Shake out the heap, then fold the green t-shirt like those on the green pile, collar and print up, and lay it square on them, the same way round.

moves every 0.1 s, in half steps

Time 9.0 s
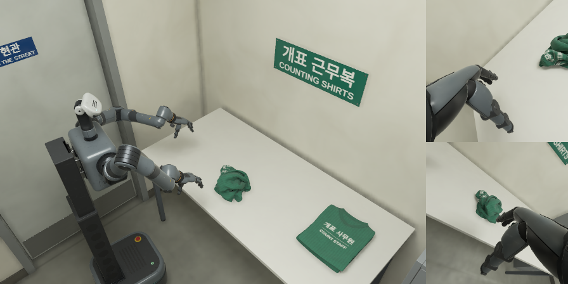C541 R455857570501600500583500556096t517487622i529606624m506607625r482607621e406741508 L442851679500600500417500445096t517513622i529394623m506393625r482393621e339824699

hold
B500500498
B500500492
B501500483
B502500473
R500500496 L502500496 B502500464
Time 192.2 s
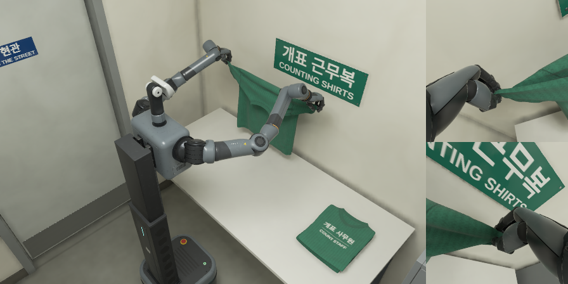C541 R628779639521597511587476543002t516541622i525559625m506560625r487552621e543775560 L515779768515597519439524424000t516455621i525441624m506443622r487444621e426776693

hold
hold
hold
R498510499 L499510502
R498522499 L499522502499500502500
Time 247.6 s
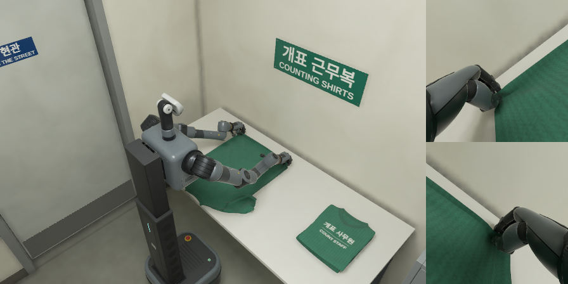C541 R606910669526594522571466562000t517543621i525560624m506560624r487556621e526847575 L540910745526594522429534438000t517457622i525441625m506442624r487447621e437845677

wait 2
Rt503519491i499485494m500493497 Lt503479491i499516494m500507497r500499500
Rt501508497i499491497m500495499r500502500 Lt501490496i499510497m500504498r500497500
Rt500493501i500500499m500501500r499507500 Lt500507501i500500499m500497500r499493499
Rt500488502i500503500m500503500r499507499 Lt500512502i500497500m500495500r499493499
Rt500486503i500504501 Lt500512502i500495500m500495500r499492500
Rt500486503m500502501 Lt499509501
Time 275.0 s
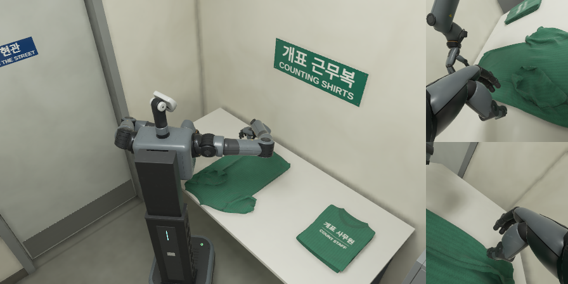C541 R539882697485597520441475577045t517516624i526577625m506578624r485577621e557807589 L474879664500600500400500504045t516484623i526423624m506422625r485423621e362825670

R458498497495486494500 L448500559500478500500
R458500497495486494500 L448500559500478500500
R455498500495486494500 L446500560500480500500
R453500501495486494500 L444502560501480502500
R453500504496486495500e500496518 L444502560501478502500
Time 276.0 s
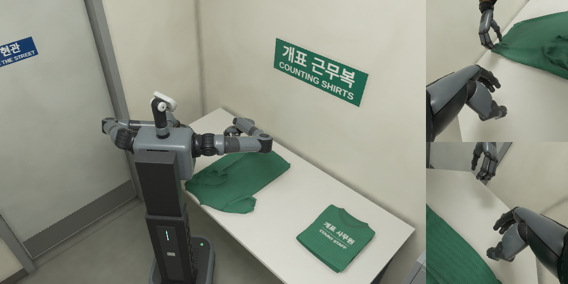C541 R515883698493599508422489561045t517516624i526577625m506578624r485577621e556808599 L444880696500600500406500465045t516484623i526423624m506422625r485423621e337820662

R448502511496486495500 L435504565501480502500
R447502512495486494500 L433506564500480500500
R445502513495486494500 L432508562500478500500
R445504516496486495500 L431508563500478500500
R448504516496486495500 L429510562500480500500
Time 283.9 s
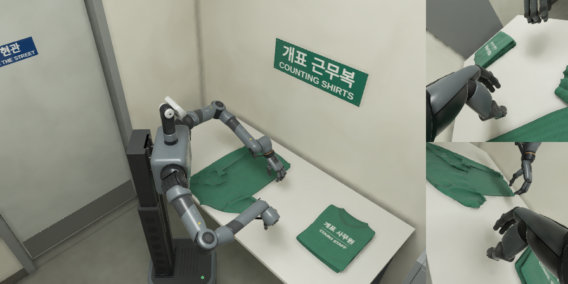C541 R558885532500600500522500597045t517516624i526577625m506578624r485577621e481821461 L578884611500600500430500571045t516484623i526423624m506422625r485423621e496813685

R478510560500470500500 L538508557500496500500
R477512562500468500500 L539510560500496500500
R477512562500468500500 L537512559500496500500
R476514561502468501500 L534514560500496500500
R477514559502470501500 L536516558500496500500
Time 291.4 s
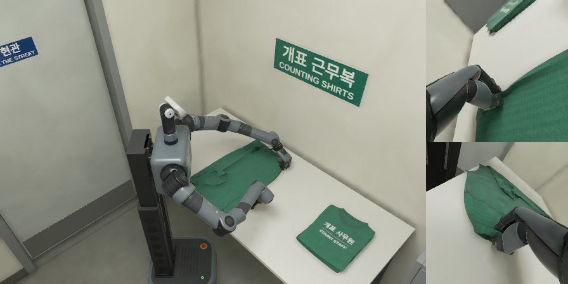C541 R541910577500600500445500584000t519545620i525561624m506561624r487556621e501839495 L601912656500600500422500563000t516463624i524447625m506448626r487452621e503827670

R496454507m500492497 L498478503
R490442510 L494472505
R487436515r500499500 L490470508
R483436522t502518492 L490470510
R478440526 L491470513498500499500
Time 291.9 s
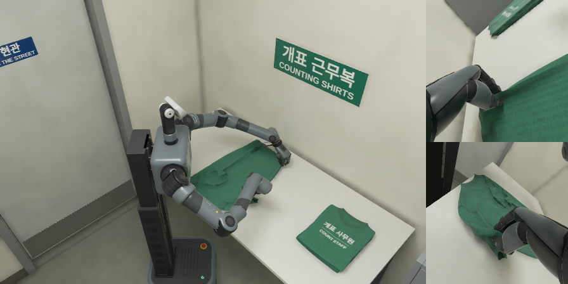C541 R537894581500600500445500584000t519545620i525561624m506560624r487555621e503835492 L599904658500600500422500563000t516463624i524447625m506448626r487452621e500824676

R474444531 L488472514
R472448534i499483494 L487474515
R468452536 L484478516
R466456540498500499500 L483480518498500499500
R464462543497500498500i499482493r500499500 L481484521495500497500
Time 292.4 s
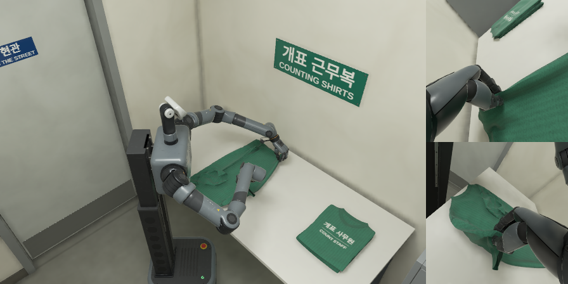C541 R529881590501600499446501584000t519545620i525561625m506560624r487555621e505832493 L595898662501600499422502563000t516463624i524447625m506448626r487452621e495820683

R461468543495500497500t502518491m500492497e519486522 L481484521493500493500
R460472545493500496500 L480488523494500491500
R459478547493500496500 L480490523492500490500
R459482547493500496500 L480492523491500492500
R459486547493500496500t502519491 L480494523491500492500
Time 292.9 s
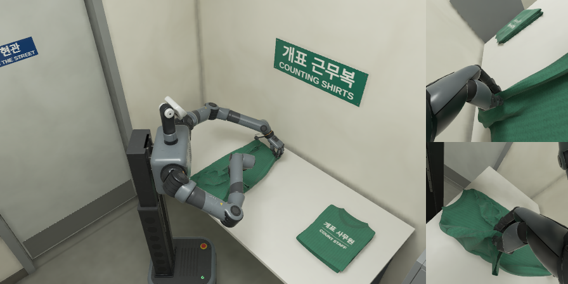C541 R518875603505600493446509584000t519545620i525561625m506560624r487554621e510830501 L590895668509599492423512562000t516463624i524447625m506448626r487452621e486819690

R457492548493498496500m500491496 L480498523492500490500
R457498548493498496500 L480500523492500490500
R457502548493500496500 L480500523491500492500e477500513
R457506548493500496500 L480502523491500492500
R459512547495500497500 L480506523494500491500
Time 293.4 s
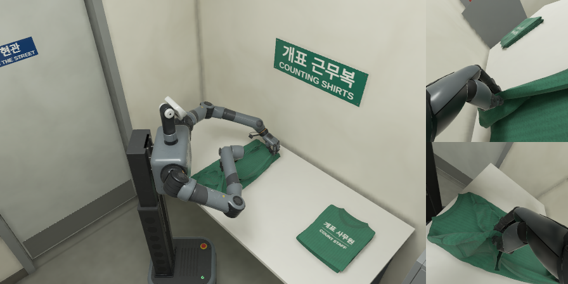C541 R507876615509599486446516582000t519545620i525561625m506560624r487554621e513829514 L585895674518597485424524561000t516463624i524447625m506448626r487452621e479819694

R460516545495500497500 L479508520494500491500
R460520545493500496500 L481510521492500490500
R461524543495500494500 L481512521491500492500
R463530540495500494500 L482514519491500492500
R464536539493500496500 L483516518492500490500
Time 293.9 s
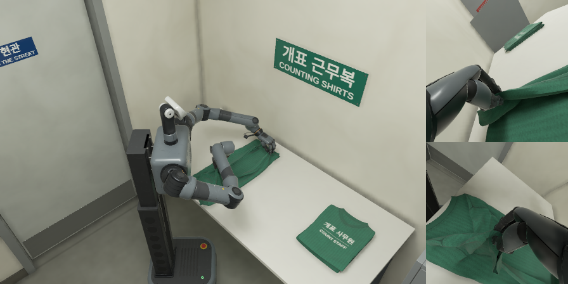C541 R497883627513597480447524581000t519545620i525561625m506560624r487554621e512831528 L581898679527594478427535559000t516463624i524447625m506448626r487452621e473824695

R468540536493500496500 L485518514492500490500
R470544533496500495500 L485520514492500490500
R473548530496500495500 L487520513492500490500
R475550526493500496500e491490545 L487522513493500493500
R479548520493500496500e501472544 L490522510493500493500
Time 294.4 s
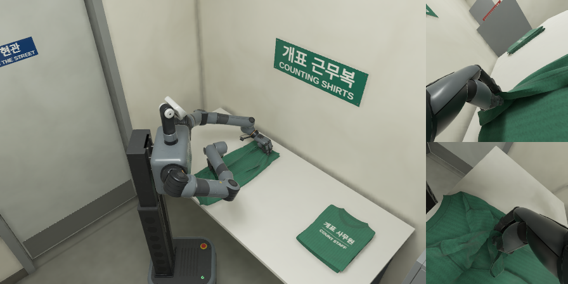C541 R490895635517595474448531579000t519544620i525561625m506560624r487554621e508832541 L577903683535589472430545556000t516463624i524447625m506448626r487452621e469832692

R487546515495500497500e501472537 L493522507493500493500
R490540510497500498500e496486527 L493518503495500494500
R494528505 L496512502496500495500
R496516502499500497500
R498506499 L500502500
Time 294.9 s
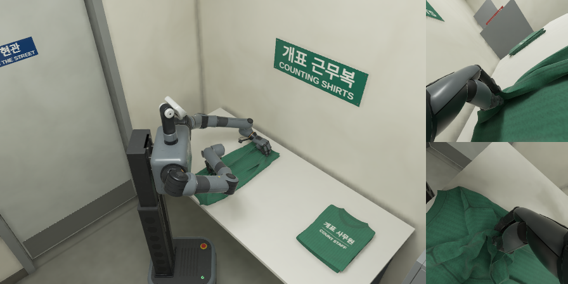C541 R489903637519594471449535579000t519544620i525561625m506560624r487554621e508829548 L577907684539586468432550554000t516463624i524447626m506448626r487452621e470836689

hold
R500500500
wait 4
R499500497
R498502496 L501500498
R496504495
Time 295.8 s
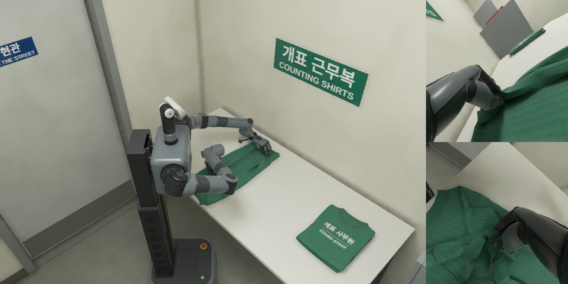C541 R488903637519594471449535579000t519544620i525561625m506560624r487554621e508829548 L577907683539587468432550554000t516463624i524447626m506448626r487452621e470836689

R495504494 L502502497
R494506491 L502504497
R492506490 L503504495
R492506490501500503500 L503504495
R492506490 L503502495501500498500
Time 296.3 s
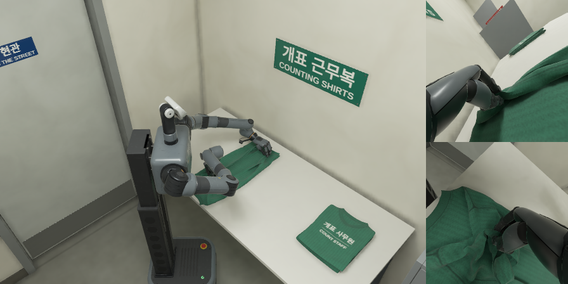C541 R487905634518594471449534579000t519544620i525561625m506560624r487554621e508830546 L577908683539587468432550554000t516463624i524447626m506448626r487452621e471837688

R494506491 L501502496
R494504491 L501502496
R495502494 L501502498
R498502496 L501502498
R499502497
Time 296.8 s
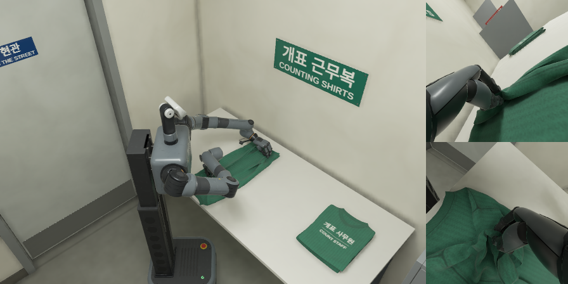C541 R485906633518594471448534579000t519544620i525561625m506560624r487554621e508830545 L578908682539586469433550554000t516463624i524447626m506448626r487452621e471837688

L500500500
hold
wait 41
R503498507 L498500503
R507496514 L496500507
R508496520499500497500 L492500509
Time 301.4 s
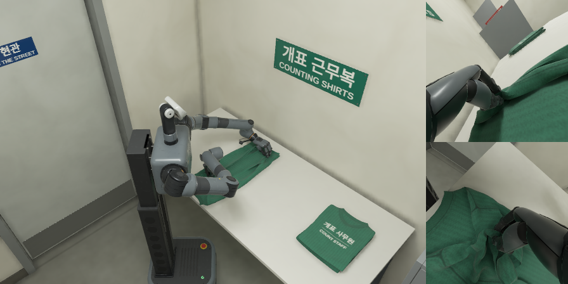C541 R486906634518594471448534579000t519545620i525561625m506560624r487554621e508830546 L578908682539586469433550554000t516463624i524447626m506448626r487452621e471837688

R507496519 L492498509501502503500t505467485
Rt501513495i499486495m500493497r500501500 Lt504474490i499514494m500509495r500498500
Rt499500500i499493498m500497499r500503500 L500500500500500500500t502490496i500502498m500500497r499493500
Rt498491503i500498500m500499500r500505500 Lt501501499i501495499m500493499
Rt498490503 L500500500t501503499i501494499m500494498r499493500
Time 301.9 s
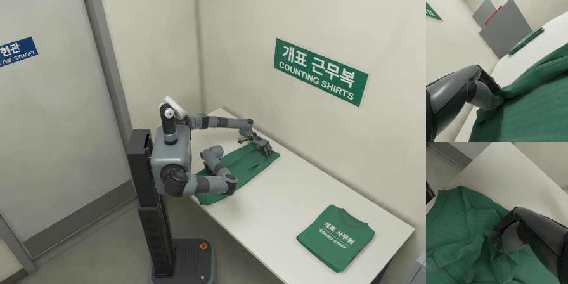C541 R487905636519594471449535579002t518541622i525559625m506560625r487557621e507830548 L576908684539587469433550555001t516462624i524445625m506444625r487447621e471837688

Rt499491503 Lt500504500i501495499m500495499r499494500
Rt500495501 Lt500503500m500498499
Rt500499500 Lt500501500i500499500m500500501
Rt500499499i500502500m500502500r500502500 Lt500503500i500497500m500498500r500496500
Rt500498500i500504500m500504500r500504500 Lt500504500m500497500r500496500
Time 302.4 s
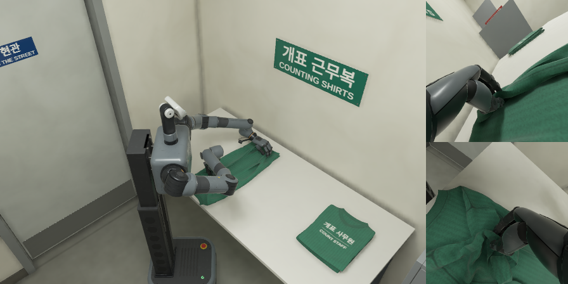C541 R487905636519594471449535579010t517533624i525559625m506559624r486560621e507830548 L576908684539587469433550555010t517466623i525440624m506440625r486440621e471837688

R500500500
Rt500498500
Rt500498500i500502500m500502500r500502500 Lt500503500i500497500m500497500r500497500
Rt500495500i500504500m500504500r500504500 Lt500504500i500496500m500496500r500496500
Rt500496500
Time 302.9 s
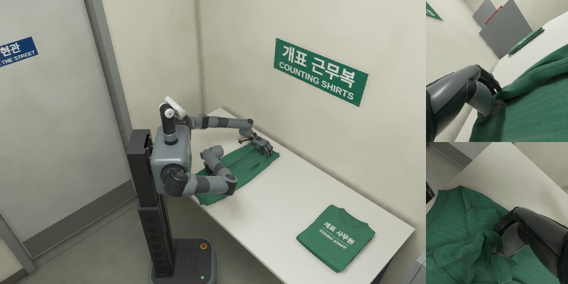C541 R487905636519594471449535579020t517529624i525565625m506565624r486566621e507830548 L576908684539587469433550555021t517472623i525435624m506434624r486434621e471837688

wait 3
Rt500499500i500502500m500501500r500501500 Lt500501500i500498500m500499500r500498500
hold
Ri500501500m500501500r500501500 Lt500501500m500499500r500499500
Rt500499500
hold
hold
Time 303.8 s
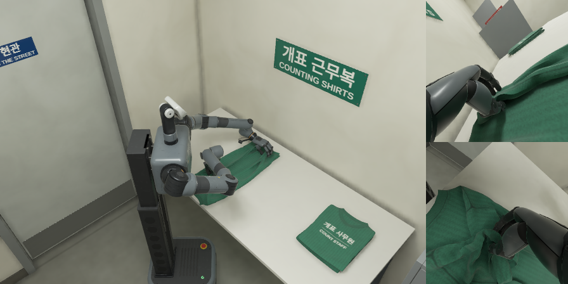C541 R487905636519594471449535579026t516526624i525568625m506568624r486568621e507830548 L576908684539587469433550555026t517474623i525432624m506432624r486432621e471837688

R500496500 L496498502
R497484505503500502500 L483492518
R496468509508502506500t500498500i500501500m500502500r500502500 L468486534t500502500i500499500m500498500r500499500
R496450509512504508500 L458476544e468476526
R499440504513508506500t500498500i500502500m500502500r500502500e523478477 L458464541502500501500t500503500i500498500m500497500r500498500e461466532
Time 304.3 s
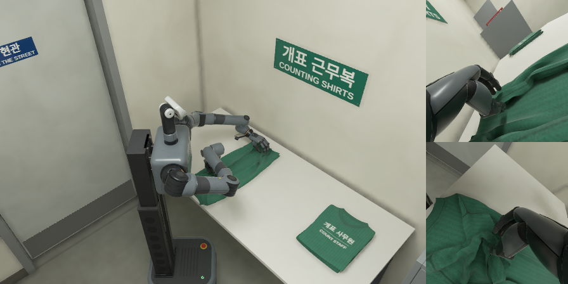C541 R486897638515596477449527582028t516524624i525569625m506569625r485570621e508829546 L570904691539587469432549555028t517475623i526431624m506431624r485431621e466834692

R509444494512516503500i500502500e526474465 L464458521505500506500e455464530
R522450481512526503500t500498500i500502500m500502500r500502500 L471454500506500509500t500503500i500498500m500498500r500497500e452464528
R535456466511530505500i500502500m500502500 L471448485508500510500
R547458452511532505500t500498500i500502500r500502500 L468446476508500510500t500503500i500497500m500498500r500497500
R555462443512532503500t500498500i500502500m500502500r500502500 L464444471508502510500
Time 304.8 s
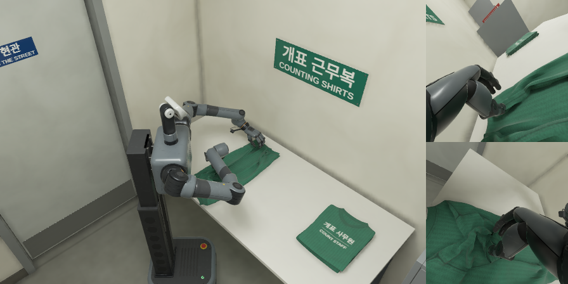C541 R494884631507599486470515594033t516522624i526572625m506572625r485572621e514826530 L560892690531592475429540558035t516479623i526428624m506428625r485427621e453821700

R562466438512532503500t500498500i500502500 L459446467506502509500t500502500i500497500m500497500r500498500
R564470435512530503500t500497500i500502500m500502500r500502500 L458450466506500509500m500498500e463426516
R565474433512530503500m500502500 L459456467508500510500t500502500i500498500m500497500r500498500e464432510
R563480432511530502500t501497500i500502500m500503500r500503500 L464464468508500510500e477434506
R560486432509530504500m500502500r500502500 L465472469508500510500t500503500i500498500m500498500r500497500e488436504
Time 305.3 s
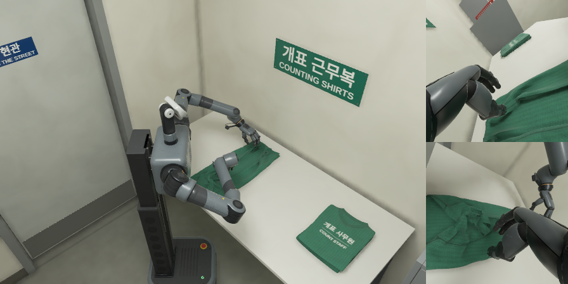C541 R511877614502600497498503600040t517519624i526575625m506575625r485575621e512826504 L549880681523596482425529560041t516481623i526425624m506424625r485425621e444801704

R555494436508530503500t500497500i500503500m500502500r500503500 L470482473506500509500e496442499
R550500440504528501500t500498500 L476490474504500508500i500498500m500499500
R546502439500526500500m500502500 L478494475503498507500m500499500
R541500436500524500500t500499500m500501500 L480496477504498505500e498468496
R538500434500524500500 L482496473504498505500e501472496
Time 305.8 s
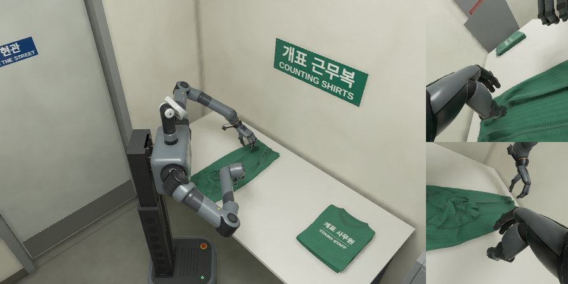C541 R523876597500600500523500597045t517516624i526577625m506578625r485578621e505826486 L543878675517598487423521560044t516483623i526423624m506423625r485423621e444788704

R536502430498524499500 L483496472504496505500e502468494
R531500426498524499500 L486496471504496505500e504470493
R528500423500526500500 L487496469503498507500e503478495
R525500420499526502500 L490496469503498507500e503478495
R523502419497524501500 L490498469504496505500e502486497
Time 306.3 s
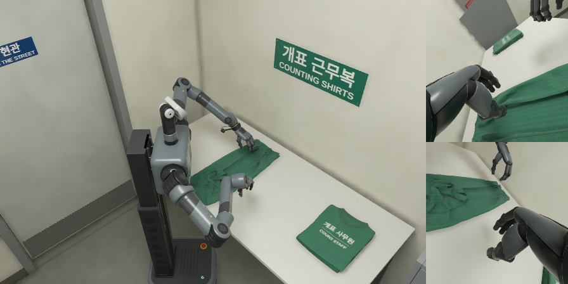C541 R531876576500600500545500589045t517516624i526577625m506578625r485578621e494822471 L539877667512599491420515558044t516483623i526423624m506422625r485423621e445781702

R521502415498524499500 L491498467504496505500
R518500413500524500500 L495496465502498504500
R517500408500524500500 L495498465504498505500
R515502406500524500500 L498496464504496505500e504504501
R514502405500524500500 L497498462502496504500e506506502
